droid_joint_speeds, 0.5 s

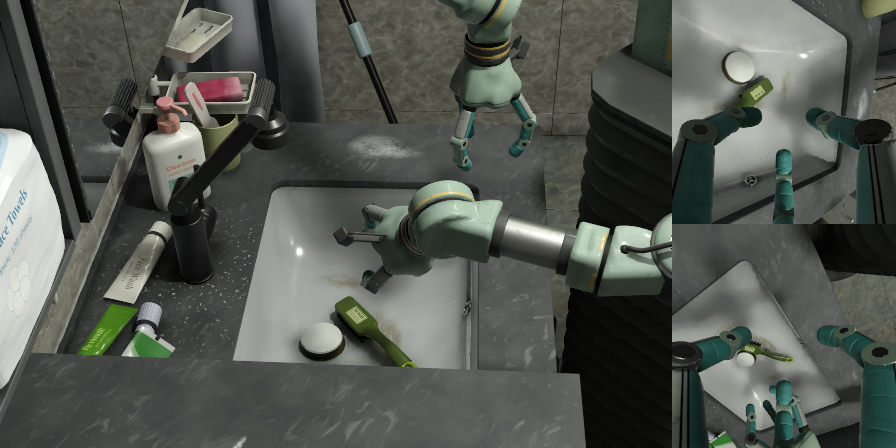R joints 92 49 -83 140 -122 116 159, 332 -200 980, 0 0 -100, 30 96 0, 71, tips 0 -43 146, 38 22 147, -38 21 146. L joints 69 -1 -73 63 -109 75 -61, 525 -200 891, -12 -66 -75, -2 -75 66, 50, tips 0 32 146, 29 -16 146, -28 -17 146. Torso joints 355. Camera 1240 669 1909, -45 -61 -65, -77 63 -6

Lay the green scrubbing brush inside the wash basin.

done
